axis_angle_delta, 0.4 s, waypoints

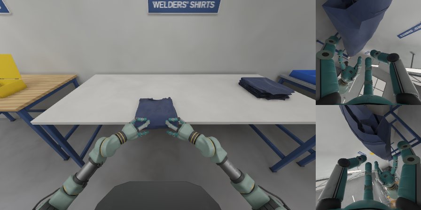R 555 -66 51, 72 69 -8, -64 63 -44, 56, tips 0 -13 147, 70 40 147, -12 7 147. L 555 68 52, 73 -68 -8, 64 64 43, 57, tips 0 14 147, 71 -41 147, -12 -7 147. Base. Head 0 36. Camera 112 0 495, 81 0 -59, 0 -100 0

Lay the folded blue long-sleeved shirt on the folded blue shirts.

right position: 3.9 -0.1 -0.5; rotation: -0.92 0.39 -0.09 0.2; gripper: 5.6; index: 0.0 0.0 0.0; middle: 0.0 0.0 0.0
left position: 3.9 0.2 -0.5; rotation: 0.38 0.88 0.28 0.1; gripper: 5.7; index: 0.0 0.0 0.0; middle: 0.0 0.0 0.0
base: 0.0 0.0 0.0
head: 0.1 0.0
